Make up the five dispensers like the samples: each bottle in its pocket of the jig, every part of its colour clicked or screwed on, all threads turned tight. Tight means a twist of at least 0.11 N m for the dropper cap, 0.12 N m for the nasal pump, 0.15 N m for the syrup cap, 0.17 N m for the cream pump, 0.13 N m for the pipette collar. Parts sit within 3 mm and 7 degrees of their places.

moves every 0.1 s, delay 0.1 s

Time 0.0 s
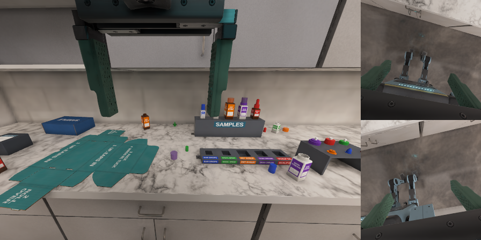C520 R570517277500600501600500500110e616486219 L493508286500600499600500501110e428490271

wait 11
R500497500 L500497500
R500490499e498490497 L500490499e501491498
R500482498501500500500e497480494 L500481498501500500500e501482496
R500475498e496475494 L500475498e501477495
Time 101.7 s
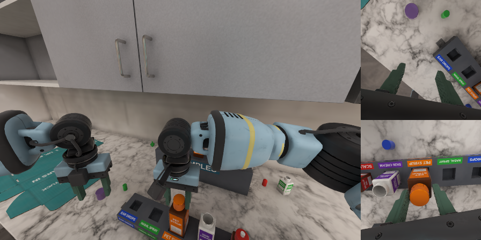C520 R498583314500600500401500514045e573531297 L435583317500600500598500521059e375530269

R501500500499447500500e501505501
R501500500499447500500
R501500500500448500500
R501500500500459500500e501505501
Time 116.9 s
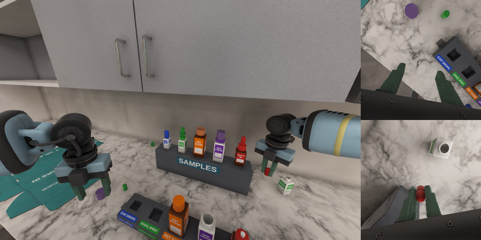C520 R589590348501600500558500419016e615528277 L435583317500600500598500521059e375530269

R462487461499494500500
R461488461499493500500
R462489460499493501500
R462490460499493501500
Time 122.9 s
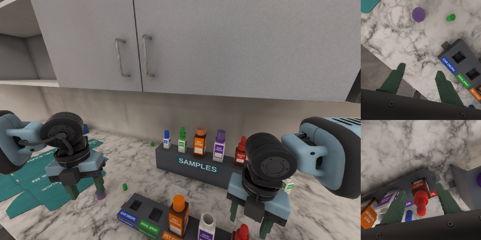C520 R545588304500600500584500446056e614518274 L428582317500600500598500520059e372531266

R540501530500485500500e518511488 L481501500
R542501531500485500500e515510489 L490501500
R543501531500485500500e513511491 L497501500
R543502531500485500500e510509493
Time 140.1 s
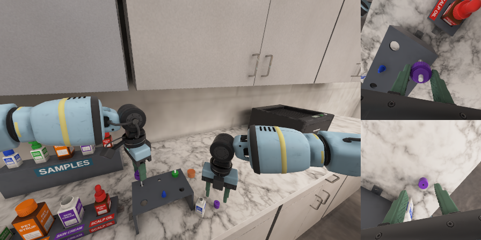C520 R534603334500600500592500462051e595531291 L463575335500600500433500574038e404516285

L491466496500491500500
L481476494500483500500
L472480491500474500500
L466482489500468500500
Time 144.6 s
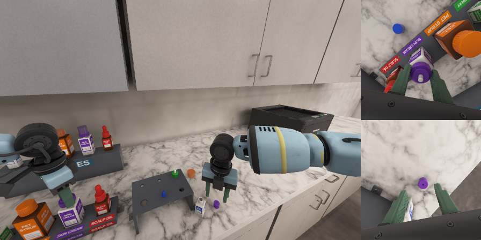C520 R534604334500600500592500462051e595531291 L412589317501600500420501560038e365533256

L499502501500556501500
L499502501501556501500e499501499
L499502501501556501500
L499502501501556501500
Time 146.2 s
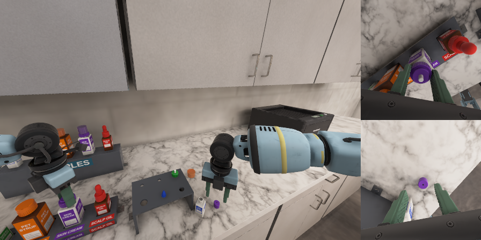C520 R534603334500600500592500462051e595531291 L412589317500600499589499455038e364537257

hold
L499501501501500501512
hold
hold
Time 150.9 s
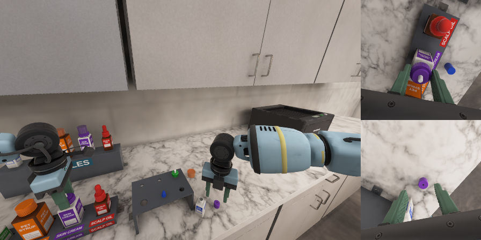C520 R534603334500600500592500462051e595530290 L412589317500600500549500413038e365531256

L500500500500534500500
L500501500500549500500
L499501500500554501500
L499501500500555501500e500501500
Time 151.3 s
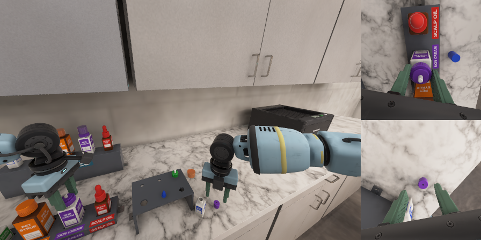C520 R534604334500600500592500462051e595531291 L412590317501600500498500400038e365532256

L500501500500555501500
L500501500500555500500
L500501500500555500500
L499501500500555501500e499501499
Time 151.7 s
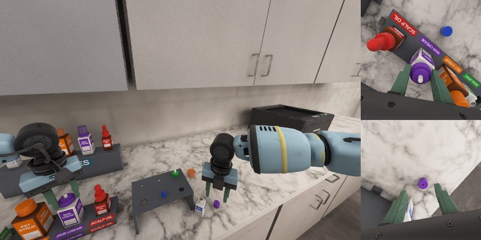C520 R534603334500600500592500462051e595530290 L412589317501600500426500433038e365533256

L499501500500555501500
L499501500500555501500
L499501500500555501500e500503501
L499501500500555501500
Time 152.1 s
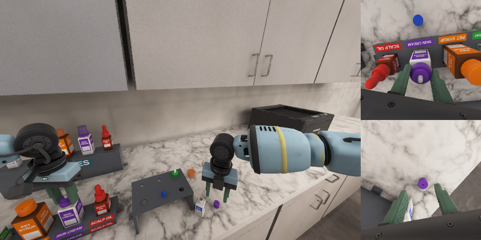C520 R534603334500600500592500462051e595530291 L412589317501600500402501518038e365534256

L499501501500555501500e500499500
L499501501501554501500
L499501501501555501500
L499501501501555501500
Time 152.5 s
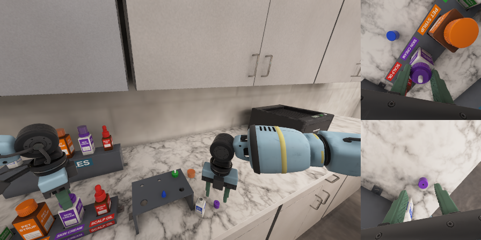C520 R534603334500600500592500462051e595530291 L411590317501600500437501578038e365535256

L499501501501555501500e500501500
L499501501501555501500
L500501501501555501500
L500501501501555501500e500501500
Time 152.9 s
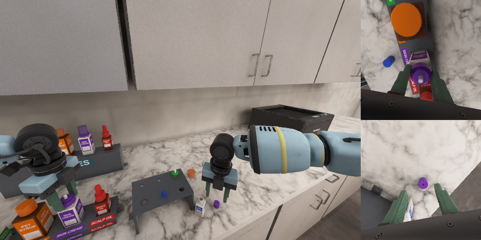C520 R534603334500600500592500462051e595531291 L411590317500600499513501599038e364536256

L500501501500555500500
L500501501500555500500
L500501501500555500500
L500501501500555500500e500500500
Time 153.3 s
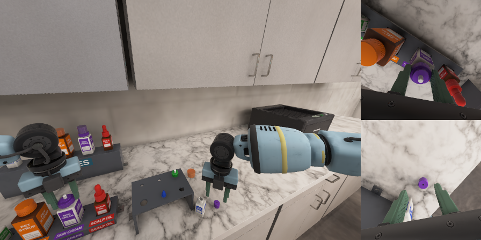C520 R534603333500600500592500462051e595530290 L411590317500600500581500558038e364536256

L500501501500555501500
L500501501501555501500
L500501500501555501500e500501500
L500501500500542501500
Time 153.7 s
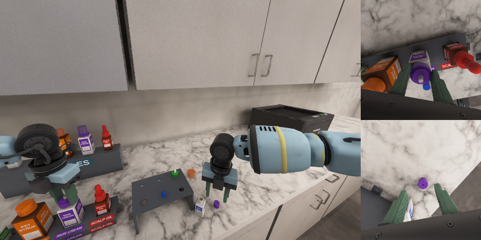C520 R534603334500600500592500462051e595530291 L411590317501600500598499481038e364537257

L500500501500521501500
L499500501
hold
hold
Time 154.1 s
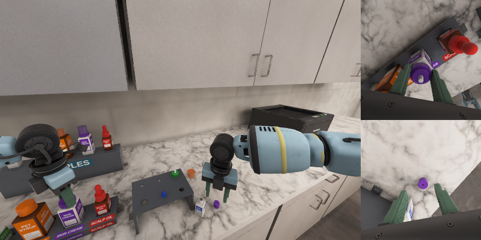C520 R534603334500600500592500462051e595531291 L411590317501600499589499454038e364538257

L499501500501500500512
hold
L500500500500500501500
hold
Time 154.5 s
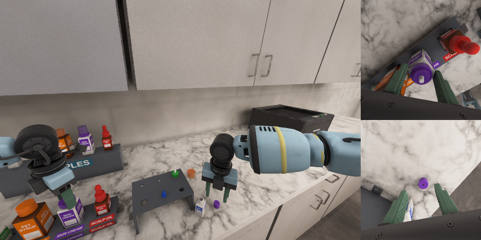C520 R534603334500600500592500462051e595531291 L411591317501600500589499454050e364538256

L501500500500488500500
L500500500500469499500
L500500500500455499500
L500500500500450500500e501496500
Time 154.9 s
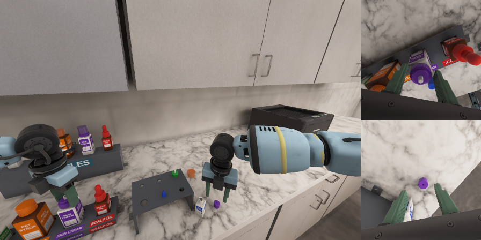C520 R534603334500600500592500462051e595531291 L411590317501600500598499482050e364538257

L500500500500450500500
L500499500500450500500
L499500500500449499500
L500500500500449499500e500495498
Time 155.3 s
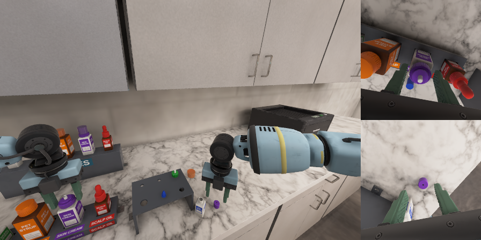C520 R534604334500600500592500462051e595531291 L411590317500600500584500554050e364537257

L500500500500449500500
L500499500500450500500
L500500499500450500500
L500500500500449499500
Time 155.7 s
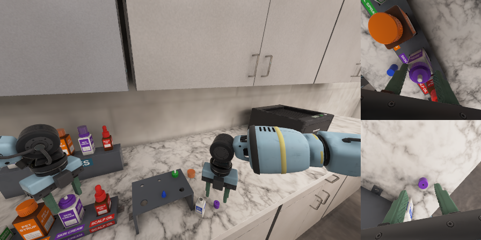C520 R534604334500600500592500462051e595531291 L411591317500600500525500597050e364536257

L500500500501450499500e500496498
L500500500500450500500
L500499500500449500500
L500500500500449500500
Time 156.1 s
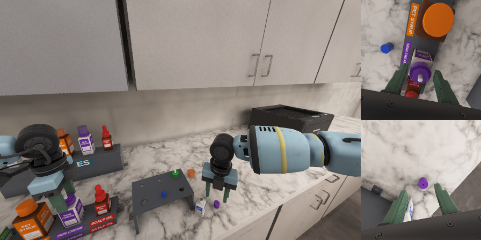C520 R534603334500600500592500462051e595531291 L411590317500600500452500588050e365535256

L500500500500450500500e500497499
L500500500500450499500
L500500500500460499500
L500500500500480500500
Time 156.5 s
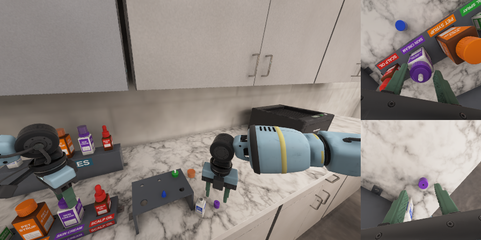C520 R534603334500600500592500462051e595531291 L411590317500600500406501533050e365534256

hold
hold
L500500500500501500485
hold
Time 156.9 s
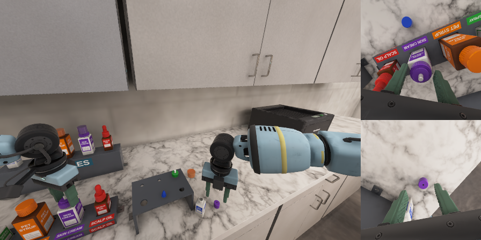C520 R534603334500600500592500462051e595531291 L411590317500600500403500524050e365534256

hold
hold
L500500500500504500500
L500501500500523500495
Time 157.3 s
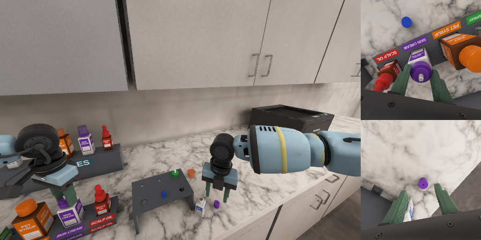C520 R534603334500600500592500462051e595531291 L411590317500600500403500525038e365534256

L500501500500543500500e500500500
L500501500500553501500
L499501500500556501500
L499501500500556501500e499502499
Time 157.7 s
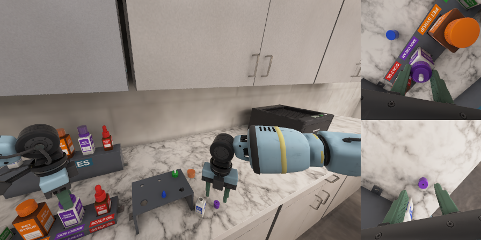C520 R534604334500600500592500462051e595531291 L412590317500600500436500577038e365535256

L499501500500556500500
L499501501500556501500
L499501501500556501500e499501499
L499502501501556501500
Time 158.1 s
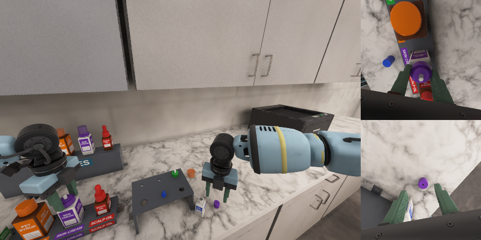C520 R534603334500600500592500462051e595530291 L411590317500600499514501599038e364536256

L499502501501556501500
L499502501500556501500e500500500
L499501502500555500500
L500501501500556500500
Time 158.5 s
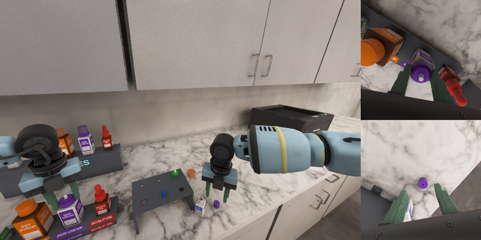C520 R534603334500600501592501462051e595531291 L411590317500600500587500549038e364537256

L500501500500557501500
L501501500500557501500e500500500
L500501500500553501500
L500501500500534500500
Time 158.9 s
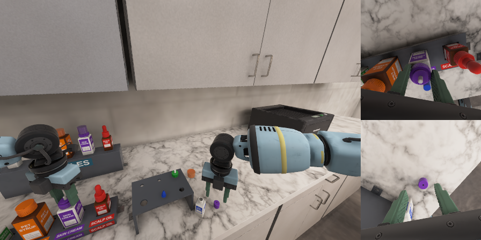C520 R534603334500600500592500462051e595531291 L411591317500600500598500480038e364538257

L499500500500514500500
hold
hold
L500500500500500501518
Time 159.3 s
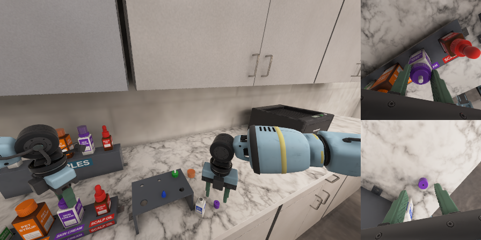C520 R534604334500600500592500462051e595531291 L411591317501600500592499461038e364538256

hold
hold
L500500500500501500500
L500498500
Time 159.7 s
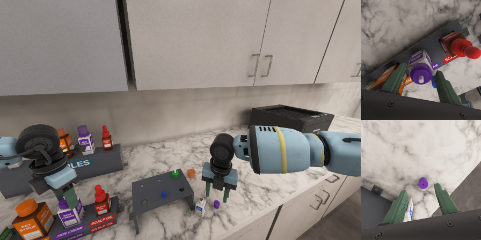C520 R534603334500600500592500462051e595531291 L411591317500600500592500461056e364538257

L500488500
L500476500500499500500
L503470500500498500500
L508471500500495500500
